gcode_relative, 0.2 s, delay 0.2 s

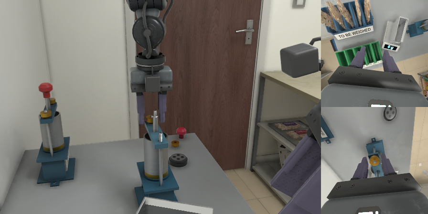R 466 -77 208, 0 0 -100, -100 7 0, 40. L 392 370 284, 41 -19 -89, -42 -91 0, 50. Camera 588 614 496, -19 -92 -35, -98 21 -1

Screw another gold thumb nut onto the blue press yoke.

T1 G91 G1 X0.3 Y-0.1 Z0.2 A0.0 B0.0 C20.9 S39.8
